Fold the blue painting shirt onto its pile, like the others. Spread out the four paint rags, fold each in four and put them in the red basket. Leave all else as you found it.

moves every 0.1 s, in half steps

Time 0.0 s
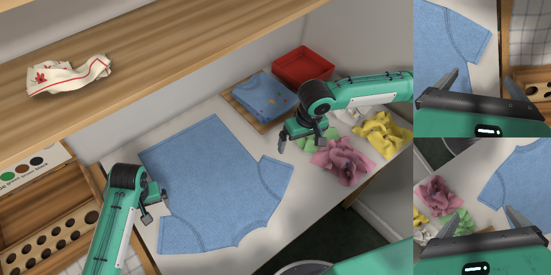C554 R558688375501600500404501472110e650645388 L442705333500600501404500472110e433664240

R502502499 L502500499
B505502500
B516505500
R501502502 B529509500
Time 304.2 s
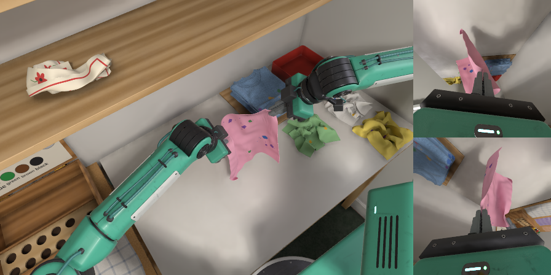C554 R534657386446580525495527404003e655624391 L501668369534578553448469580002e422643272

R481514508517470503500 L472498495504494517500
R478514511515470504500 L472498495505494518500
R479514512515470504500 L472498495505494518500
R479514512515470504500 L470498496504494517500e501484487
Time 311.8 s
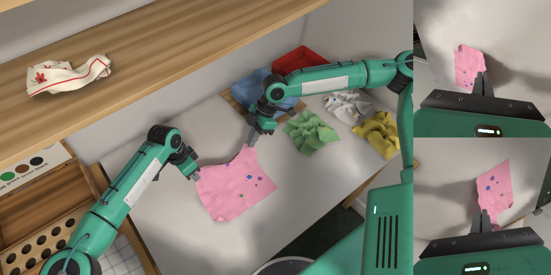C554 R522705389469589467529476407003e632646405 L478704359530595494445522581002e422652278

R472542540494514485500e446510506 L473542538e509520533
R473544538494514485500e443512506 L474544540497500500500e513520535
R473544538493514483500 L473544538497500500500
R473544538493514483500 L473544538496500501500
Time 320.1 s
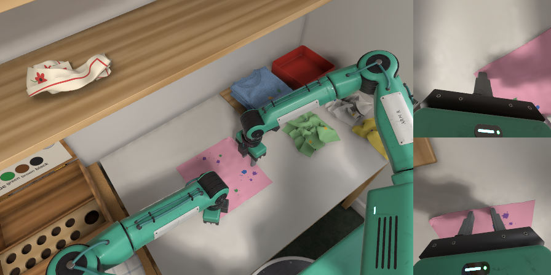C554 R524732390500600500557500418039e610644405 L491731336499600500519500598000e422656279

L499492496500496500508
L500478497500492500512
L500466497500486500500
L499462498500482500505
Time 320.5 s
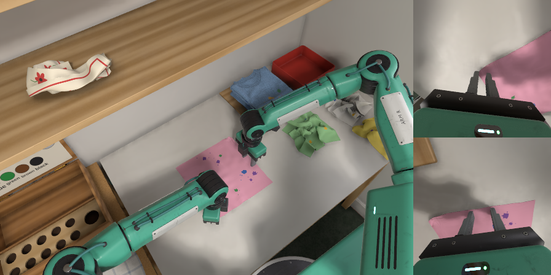C554 R524732390500600500557500418039e610644405 L491728336500600500515500599017e421654277

L497468502500476500500
L494478509500472500506
L490486514500468500500
L486488522500468500505
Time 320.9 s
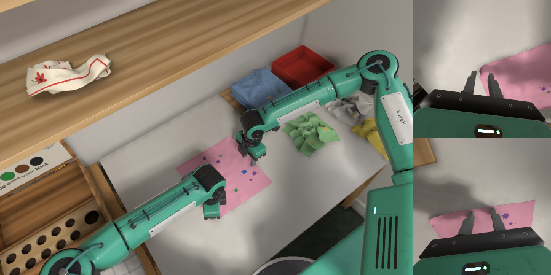C554 R524732390500600500557500418039e610644405 L490722337500600500496500600028e421652276

L482490527500468500500
L479492532500468500505e505488507
L477496536501470502500
L475496537501474502500
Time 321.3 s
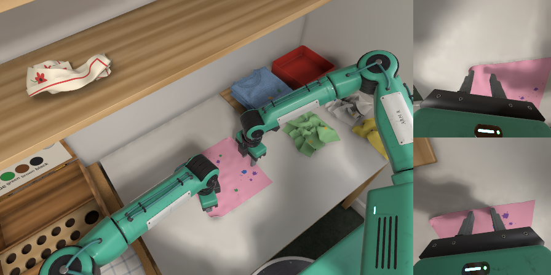C554 R524732390500600500557500418039e610644405 L485719344500600500470500595038e422650277

L479500529500478500500
L485500520500484500500
L493500510
L500500503501498502503
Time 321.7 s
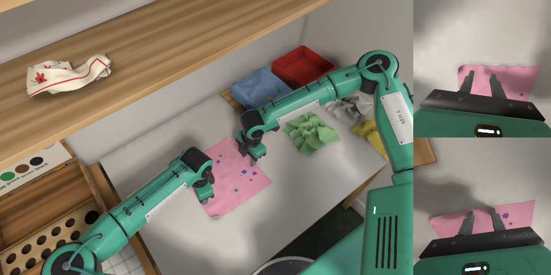C554 R524732390500600500557500418039e610644405 L481719349500600500459500591038e423650279

hold
L502502499
hold
hold
R502504499 L497506507502498499500
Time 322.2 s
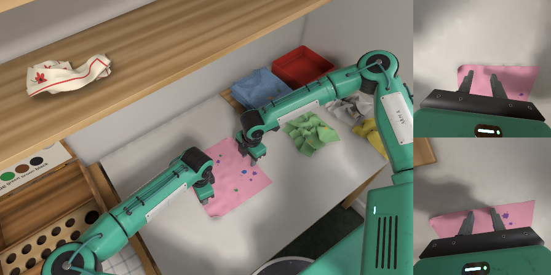C554 R524732390500600500557500418039e610644405 L481719349499600500459500591041e423650279

L495510513502494499500
L491518521500488500500
L490524527498486501500
R502506499 L490530527500484500500
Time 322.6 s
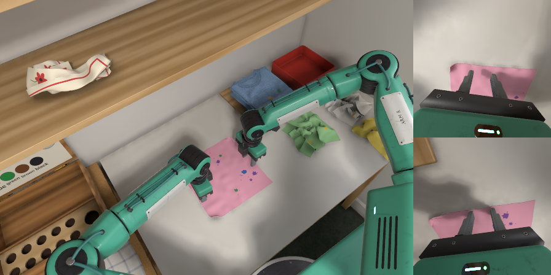C554 R524732390500600500557500418039e610644405 L480722354500600500452500588041e423652281

L490534524500484500500
L493536517500486500500e506508515
Re494496499 L496534512501492502500e504508512
L497526507e500512507
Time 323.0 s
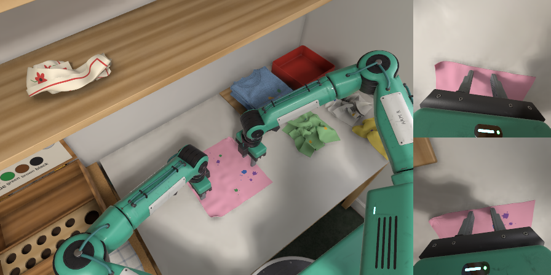C554 R524732390500600500557500418039e610643404 L478729358499600500444500583041e424655285

L498522501e501508504
L500514500
L500508500500500500497
L500508500500500500496
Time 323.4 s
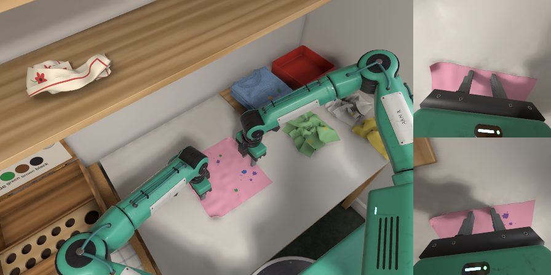C554 R524732390500600500557500418039e610643404 L478731358499600500444499583039e424656285

R502506499499500498496 L502508499500500500496
hold
R502506499500500500500
hold
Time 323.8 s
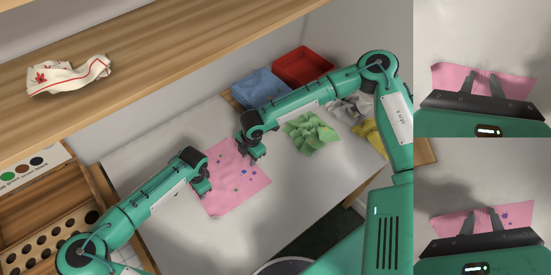C554 R524732390500600500557500418035e610643404 L478731358499600500444500583036e424656285

R502506499500500500495 L500508497500500500495
hold
L500508497500500500497
hold
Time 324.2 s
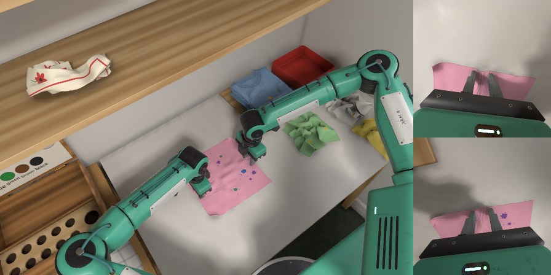C554 R524732390500600500557500418030e610643404 L478731358500600500444499583029e424656285

R502506499500500500495 L502508499500500500496
hold
R502506499500500500497
hold
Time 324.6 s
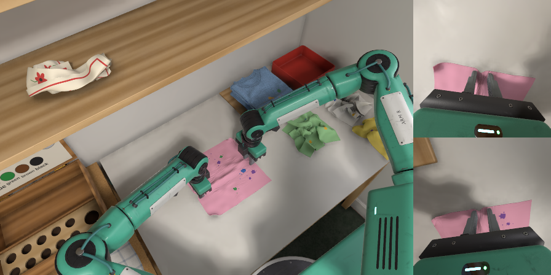C554 R524732390500600500557500418024e610643404 L478731358500600500444499583026e424656285

R502506499500500500497 L500508497500500500495
hold
R502506499500500500497 L500508497500500500497
hold
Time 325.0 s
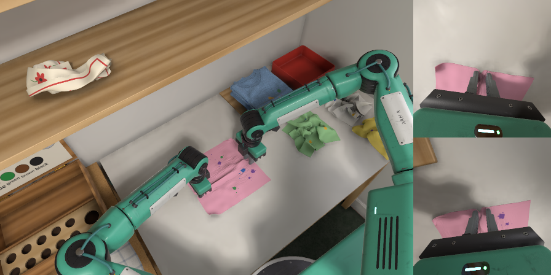C554 R524732390500600500557500418019e610643404 L478731358500600501444499583019e424656285

R502506499500500500497 L500508497500500500496
hold
R502506499500500500497
hold
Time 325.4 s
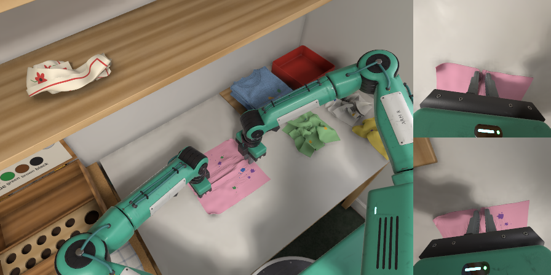C554 R524732390500600500557501418013e610643404 L478731358500600501443499582015e424656285

R502506499499500498493 L499508498498500501492
R502506499499500498493 L499508498498500501492
R502506499500500500495
hold
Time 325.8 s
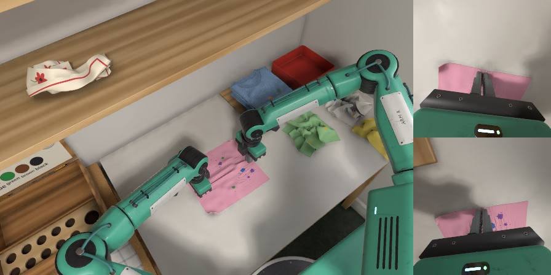C554 R524732390500600500557500418002e609643404 L478731358499600500443500582005e424656285

L502508499500500500495
hold
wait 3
R502504496
L500506497
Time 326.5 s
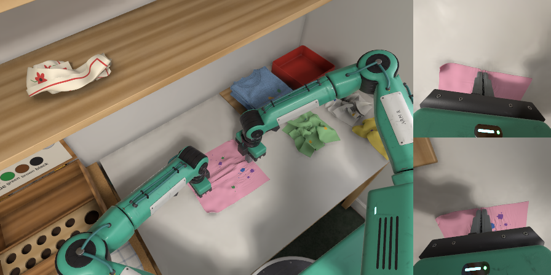C554 R524732390500600500557500418002e610643404 L478731358499600500443500582002e424656285

R502502499 L500504497
R502502499
hold
hold
